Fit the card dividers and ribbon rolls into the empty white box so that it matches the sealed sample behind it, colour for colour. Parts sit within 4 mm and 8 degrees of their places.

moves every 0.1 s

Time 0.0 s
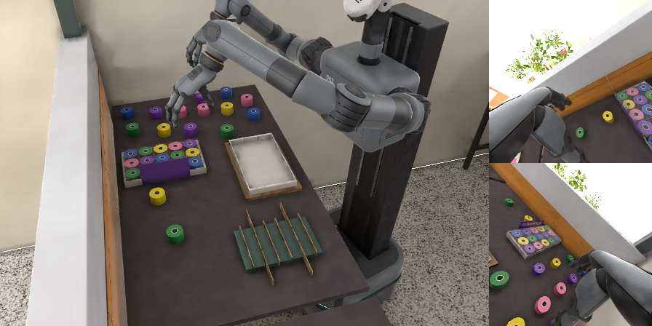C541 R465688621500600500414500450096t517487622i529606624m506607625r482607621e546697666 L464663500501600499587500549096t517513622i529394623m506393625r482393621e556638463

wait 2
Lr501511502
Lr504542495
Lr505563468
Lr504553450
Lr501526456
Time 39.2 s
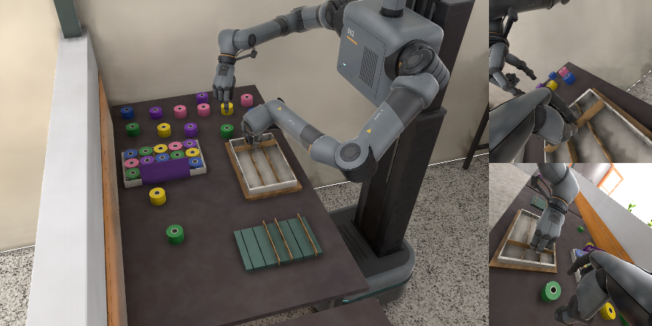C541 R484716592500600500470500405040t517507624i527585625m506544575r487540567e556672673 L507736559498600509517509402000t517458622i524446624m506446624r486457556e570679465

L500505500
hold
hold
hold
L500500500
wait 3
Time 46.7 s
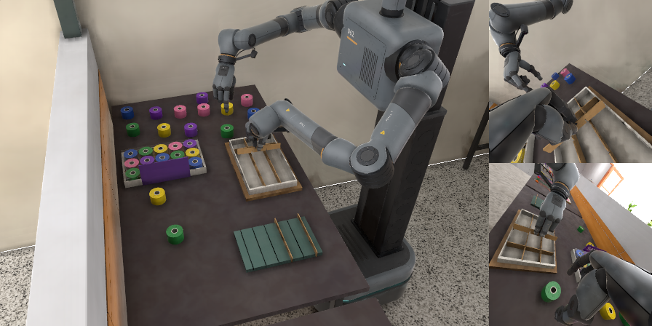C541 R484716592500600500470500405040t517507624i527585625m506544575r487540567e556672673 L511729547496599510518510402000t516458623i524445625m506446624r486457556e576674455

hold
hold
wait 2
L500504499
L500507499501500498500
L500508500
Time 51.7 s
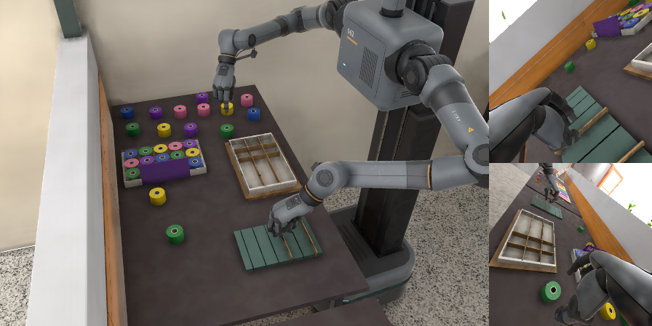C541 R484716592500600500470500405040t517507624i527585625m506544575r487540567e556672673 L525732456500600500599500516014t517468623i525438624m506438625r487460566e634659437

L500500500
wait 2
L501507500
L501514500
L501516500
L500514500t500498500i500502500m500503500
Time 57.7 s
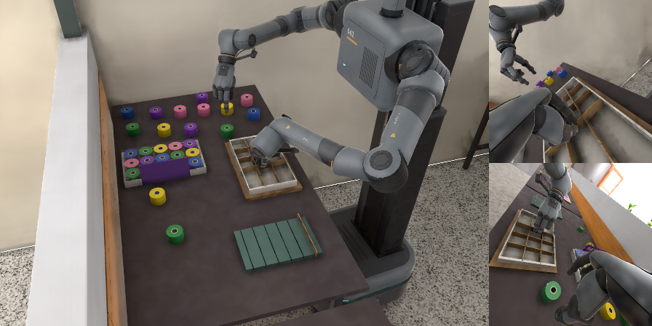C541 R484716592500600500470500405040t517507624i527585625m506544575r487540567e556672673 L513738534496599511513512402000t517459622i524446624m506448625r486457556e583673449

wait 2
L500501500
L500503500t504476489i499515493m500513493
L500502500500501500500t501491497i500505498m500505498
Lt500501500i500499500m500499500
Lt500501500i500499500
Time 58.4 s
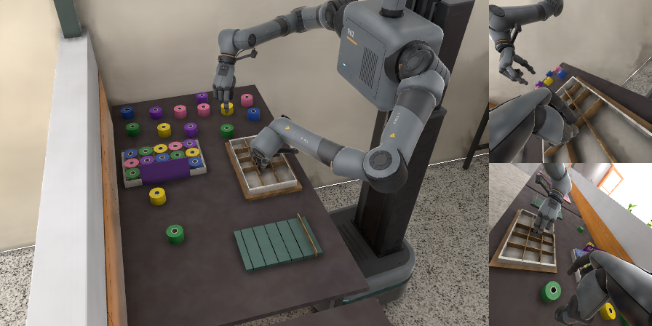C541 R484716592500600500470500405040t517507624i527585625m506544575r487540567e556672673 L513738534496599511512512401000t517461623i524444625m506447625r486457556e583673450

Lt500501500i500498500m500498500
L500496500t500502500i500498500m500498500
L500491500t500505500i501494500m500493500r500501502e499493497
L500485500t500507500m500492500r500501505
L501483497500499500500i500497500r500501505
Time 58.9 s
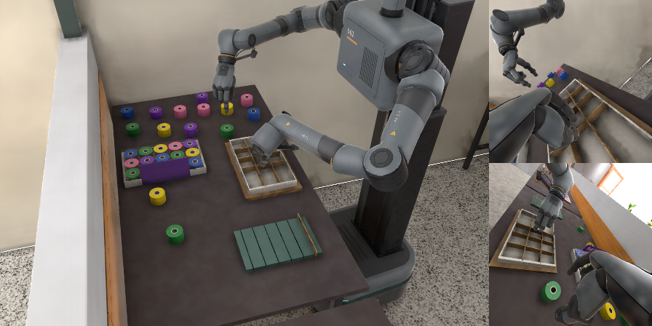C541 R484716592500600500470500405040t517507624i527585625m506544575r487540567e556672673 L514734534496599511512512401011t517466623i525438625m506439625r487458559e582671449

L505486481500493500500t500503501i500499500m500497500r500501505
L510492462500485499500r500501505
L516497445499472498500r500501504
L519499434498460497500r500501503
R501499499 L522500431498454496500r500501502
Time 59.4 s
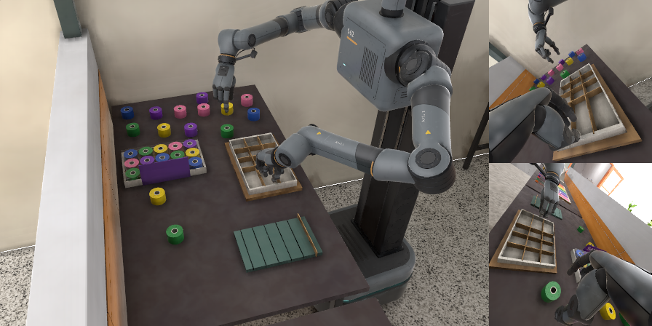C541 R484716592500600500470500405040t517507624i527585625m506544575r487540567e556672673 L520730508495600507558509419014t517468624i525438625m506438625r487459566e604662438

R501500500 L524500434498451496500
L527500435498450497500
R500500501 L531500436498451497500
L533501437498453497500
L533502440497456497500
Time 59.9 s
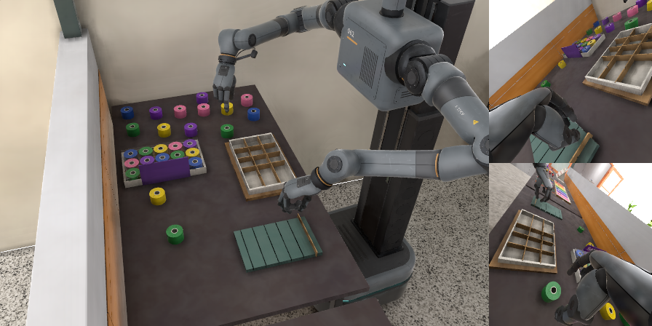C541 R484716592500600500470500405040t517507624i527585625m506544575r487540567e556672673 L536730473499600502600501495014t517468624i525438625m506438625r487460567e637651437

L525503455498471498500
L516504470498486499500
L508503483499494499500
L504502491
L502501496
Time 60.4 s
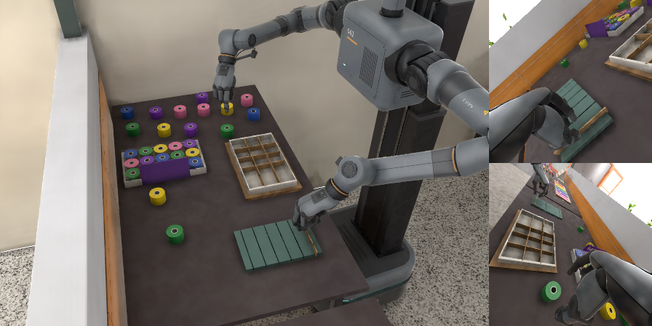C541 R484716592500600500470500405040t517507624i527585625m506544575r487540567e556672673 L543732461500600501599499516014t517468624i525438625m506438625r487460567e644644438

hold
hold
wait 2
L500507500
L500514499
L501515499
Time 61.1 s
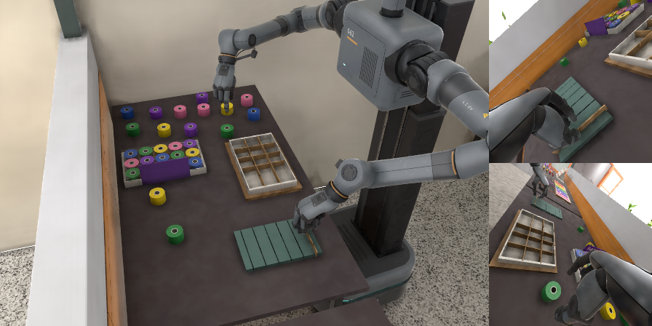C541 R484716592500600500470500405040t517507624i527585625m506544575r487540567e556672673 L543734460500600500599499516014t517468624i525438625m506438625r487460567e644647439

L501514500499500501500t500496500i500503500m500503500
L500510501t500494500i500505500m500506500
L500506500t500494500
Lt500494500i500505500m500506500
L500501500t500494500i500505500m500506500
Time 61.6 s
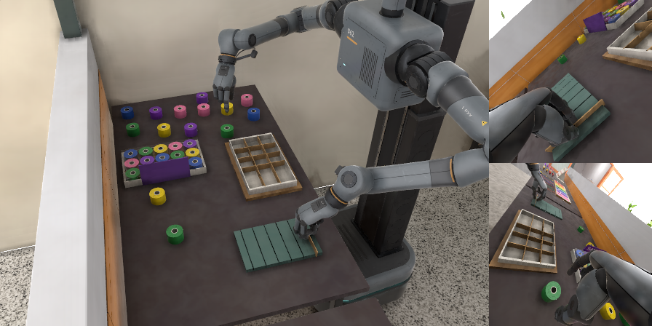C541 R484716592500600500470500405040t517507624i527585625m506544575r487540567e556672673 L543739460500600499599500516002t517462624i524443625m506444625r487460567e645653440

Li500505500
Lt501492497i500503498m500503498
Lt503478490i499510495m500509494r500500498
L501500500t505466481i499516492m500515490r500500497
L500494500t505465480i498519491m500517489
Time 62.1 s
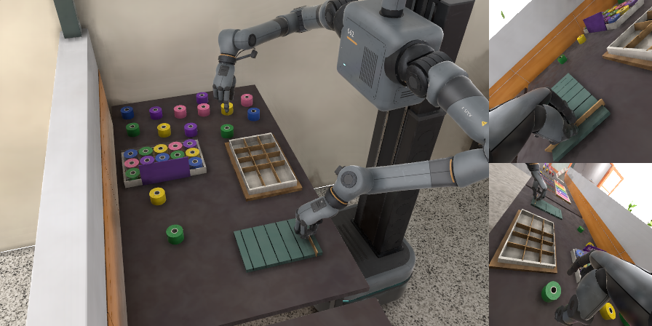C541 R484716592500600500470500405040t517507624i527585625m506544575r487540567e556672673 L543740460500600499599500516000t517459623i524445624m506446625r487460566e645653440

L500488500m500518489r500500497
L500482500r500500497
L498478503501501500500
L491484517501508500500r500500497
L482493532500517501500
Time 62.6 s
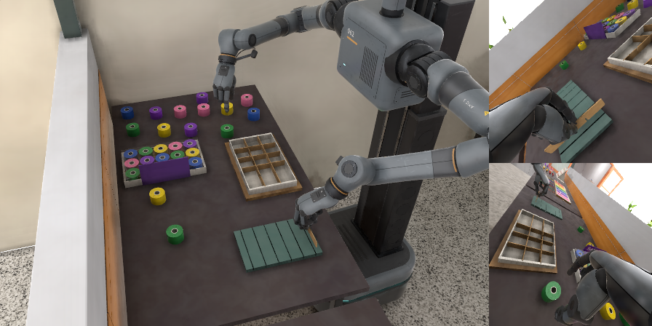C541 R484716592500600500470500405040t517507624i527585625m506544575r487540567e556672673 L541731463500600500599500511000t517458623i524445624m506447624r487460561e643645438

L475498544501530502500
L471499553502540502500i498520491r500499498
L471498557502543503500
L474498558502543503500
L479499552502544503500m500517490r500499499
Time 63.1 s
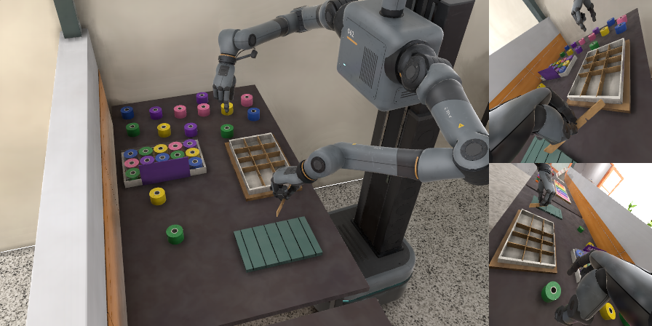C541 R484716592500600500470500405040t517507624i527585625m506544575r487540567e556672673 L527730491496600504583505445000t517458623i524445625m506447624r487459558e623654435

L483499544502544503500
L483498546502544503500
L483498551502541503500r500499499
L487498544502531502500
L492498530501518501500
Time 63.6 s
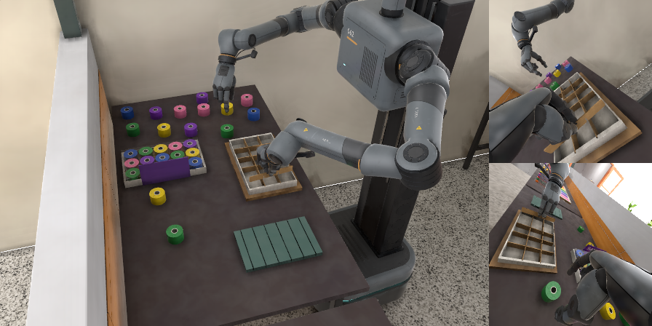C541 R484716592500600500470500405040t517507624i527585625m506544575r487540567e556672673 L518730517495599510524510403000t517458623i524445625m506447624r486457557e595661439

L495499516501508500500
L498500507501503500500
L499499503
hold
L500500500500500500500
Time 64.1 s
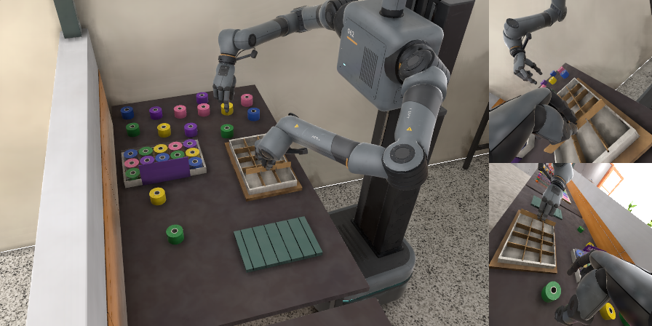C541 R484716592500600500470500405040t517507624i527585625m506544575r487540567e556672673 L517729521496599511516511402000t517458623i524445625m506447624r486457557e590663441

hold
hold
hold
hold
L499504500499500499500
L498507500499500498500
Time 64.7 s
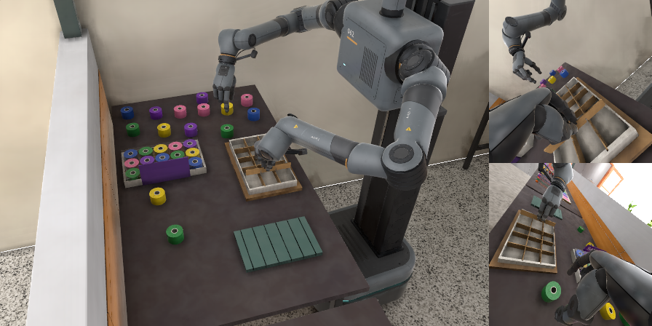C541 R484716592500600500470500405040t517507624i527585625m506544575r487540567e556672673 L517730521496599510516511402000t517458623i524445625m506447624r486457557e590663442

L499507500499501498500
L500507500
L500506500
L500505500
L500505500
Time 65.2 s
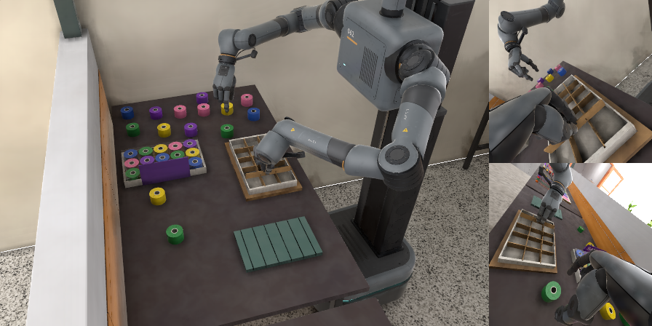C541 R484716592500600500470500405040t517507624i527585625m506544575r487540567e556672673 L517734521498600509515510402000t517458623i524445625m506447624r486457557e588665443

L500506500
L500506500
L500505499
L500505499t506467482i498521490
L500505500
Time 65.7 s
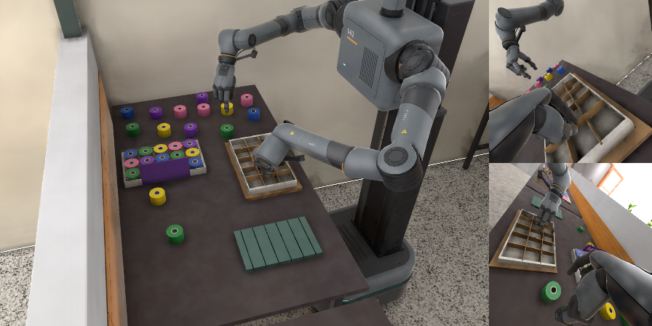C541 R484716592500600500470500405040t517507624i527585625m506544575r487540567e556672673 L517737521498600509515510402000t517458623i524445625m506447624r486457557e588666444

hold
L500501500
hold
hold
hold
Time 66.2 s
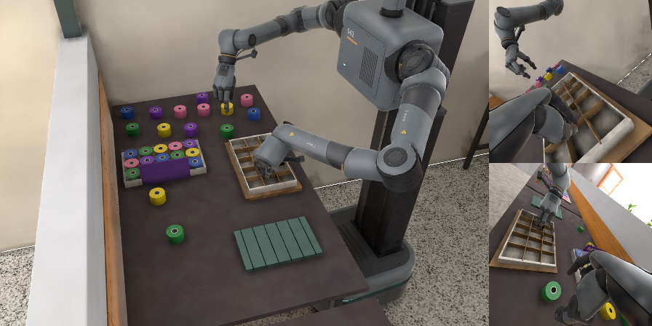C541 R484716592500600500470500405040t517507624i527585625m506544575r487540567e556672673 L517738521498600509515510402000t517458623i524445625m506447624r486457557e588667444

R495502508500504500500 L501502500t505473486i499517492m500514492
R490505518500509500500 L500504500t503482492i499511495m500509495
R482509532500519500500 Lt501494498i500504499m500503499
R475513544500530501500 Lt499500500i500499500m500499500
R471514550500539501500 Lt500501500i500499500m500499500
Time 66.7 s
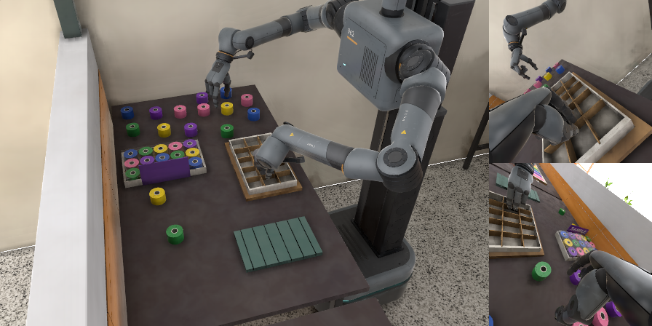C541 R475721608500600500439500421041t517507624i527585625m506544575r487540567e562672675 L517738521498600509515510402000t517460623i524444625m506445625r486457557e588667444

R470515552500545500500 L500501500t500501500i500498500m500498500
R470515551500547500500 L500497500t500502500i500498500m500498500
R472514550500547501500 L500492500t500506500i501494500m500494500r500501502
R473514549501546501500 L500485499t500508500m500494500r500501505
R475515544501541501500 L498482498t500503500i500499500m500498500r500502506
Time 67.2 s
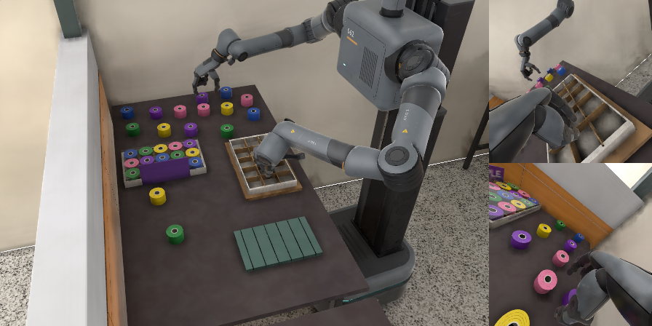C541 R461728633501600499401501486041t517507624i527585625m506544575r487540567e568682671 L517735521498600509515509402009t517465623i525439625m506440624r487458558e589666443

R481514532501527501500 L486485488500495500500t500506500i500496500m500495500r500502506
R488512520501512501500 L472491475500488499500t500510500i501491500m500491500r500501505
R493507511 L459495464499477499500t500515500i501485500m500485500r500500504
R497504506501501500500 L451497457499466498500t500518500i502483500m500483500
L448498453499460498500t500518500i502483500m500483500e495494500
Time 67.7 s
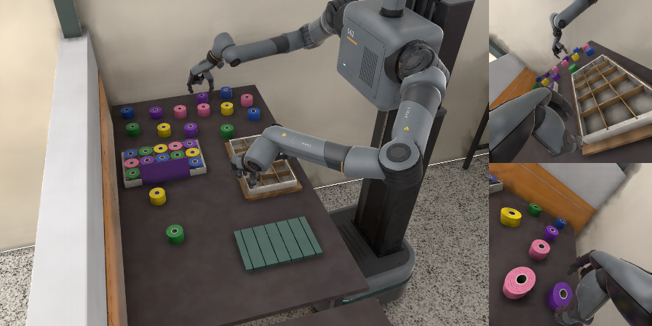C541 R454733644500600500401500512041t517507624i527585625m506544575r487540567e565686667 L497730504498600507553507416044t517483624i526422625m506423625r487460566e588663442

L447498453498457498500i501489500
L447498453498456499500
L447498453498455499500
L447498454498456499500m500499500
L447498455498458499500
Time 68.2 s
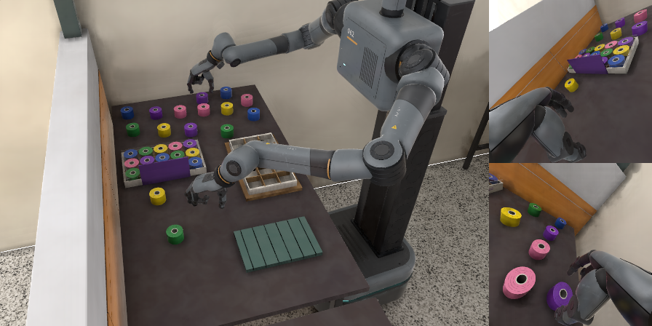C541 R454733643500600500401500511041t517507624i527585625m506544575r487540567e565686667 L468729479499600503598502480063t517493624i527414625m506414625r487459566e580665447

L447499454497459499500
L450500457497463499500
L462502468498476500500
L475503480498489501500
L487502488498496501500
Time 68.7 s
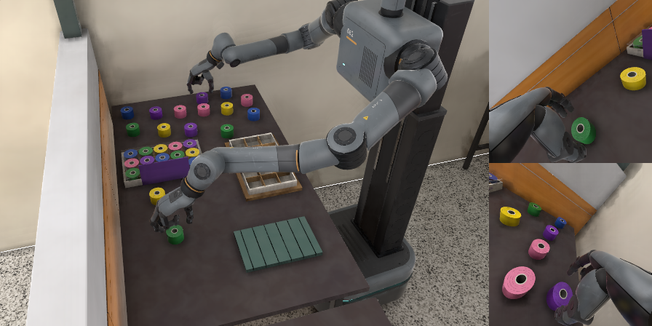C541 R454733644500600500401500512041t517507624i527585625m506544575r487540567e565686667 L448730461500600500597500526063t517493624i527414625m506414625r487459566e562667464

L494500494
L498500498
hold
L500501500
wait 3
Lt500502500i500497500m500505499
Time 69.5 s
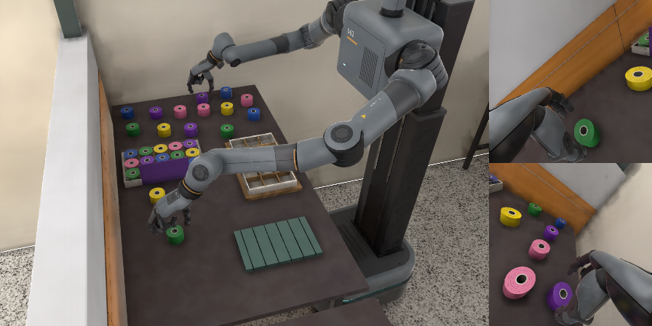C541 R454733643500600500401500511041t517507624i527585625m506544575r487540567e565686667 L447730460500600500597501526063t517493624i527414625m506414625r487459566e560667466

Lt500508501i501491501m500521490
Lt500515500i501485500m500535473
Lt500517498i501485498m500535461
R500500500 Lm500521462
hold
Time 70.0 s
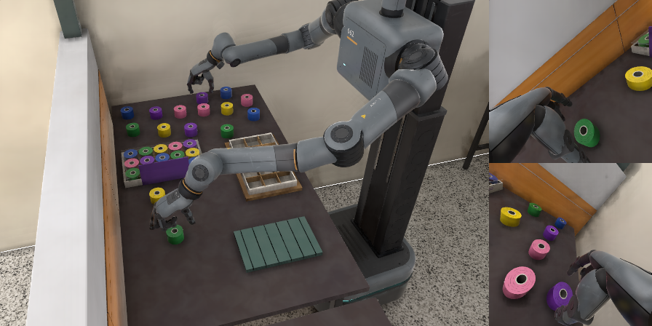C541 R454733643500600500401500512041t517507624i527585625m506544575r487540567e565686667 L447730460500600500597501526068t517510623i529397624m506454586r487459566e560667466

Lm500501491
Li500499500m500501497
hold
hold
Lm500500499
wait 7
R500503503 Lt500493502i499505502
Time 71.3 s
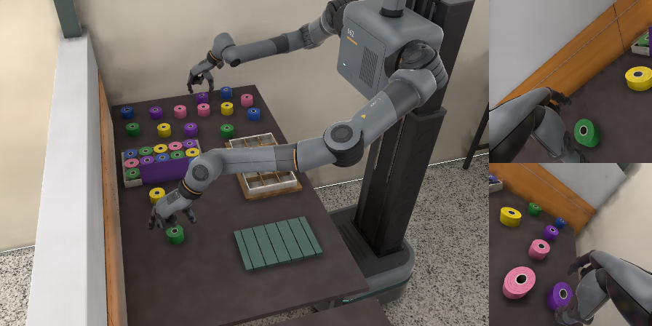C541 R454733644500600500401500511041t517507624i527585625m506544575r487540567e565686667 L447730460500600500597501526070t517512622i529395624m506456575r487459566e560667466

R500508506500501501500t500503500i500498500 Lt500487502i499512502
R500513504t500505500i500495500 Lt500483501i498516501
R501516501500500500500
R500512500i500495500 Lt500492499i499508499
R500507500t500502500i500495500 Lt500495500
